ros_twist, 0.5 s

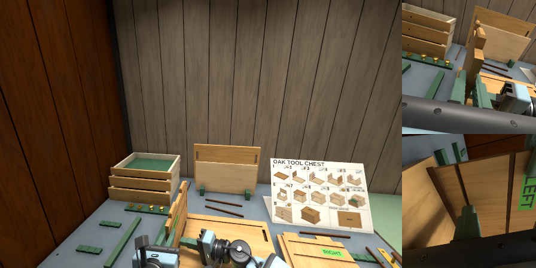R 586 26 72, 44 88 -17, 3 17 98, 0. L 541 67 165, 96 -21 -18, -21 -98 3, 13. Base. Head -4 17. Camera 144 -6 618, 95 -7 -29, -7 -100 0

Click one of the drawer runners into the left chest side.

right_twist: {linear: {x: -0.009, y: -0.019, z: 0.014}, angular: {x: 0.00, y: 0.00, z: 0.00}}
right_gripper: {position: 0.000}
left_twist: {linear: {x: 0.003, y: 0.004, z: 0.000}, angular: {x: 0.03, y: 0.00, z: 0.02}}
left_gripper: {position: 0.036}
cmd_vel: {linear: {x: 0.000, y: 0.000}, angular: {z: 0.000}}
head: {pan: 0.00, tilt: 0.00}
